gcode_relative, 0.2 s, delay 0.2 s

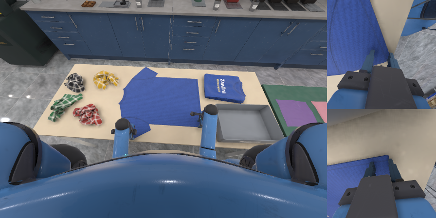R 388 -278 17, 0 0 -100, -100 7 0, 40. L 298 224 18, 0 0 -100, -100 6 0, 40. Base. Head 0 62. Camera 94 0 810, 47 0 -88, 0 -100 0

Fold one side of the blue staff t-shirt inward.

T1 G91 G1 X0.0 Y-0.1 Z-2.6
T2 G91 G1 X-0.2 Y0.0 Z-2.6 A0.0 B0.0 C-0.5 S37.5
